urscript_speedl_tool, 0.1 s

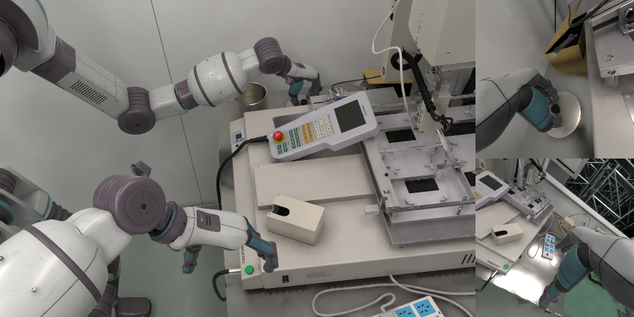R -92 744 438, 1 100 -1, 100 -1 7, 119, tips 21 -14 152, 30 130 154, 6 130 155. L 119 1051 1219, 0 100 0, -84 0 -55, 36, tips 22 -31 153, 33 -87 154, 9 -88 154. Camera 1835, -7 73 68, 100 10 0

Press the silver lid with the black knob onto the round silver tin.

speedl(in_tool([0.000, 0.000, 0.000, 0.00, 0.00, 0.00]), a=5) # right
rq_move(0) # right
set_thumb([0.000, 0.000, 0.000]) # right
set_index([0.000, 0.000, 0.000]) # right
set_middle([0.000, 0.000, 0.000]) # right
speedl(in_tool([0.000, 0.000, 0.000, 0.00, 0.00, 0.00]), a=5) # left
rq_move(168) # left
set_thumb([0.000, 0.000, 0.000]) # left
set_index([0.000, 0.000, 0.000]) # left
set_middle([0.000, 0.000, 0.000]) # left
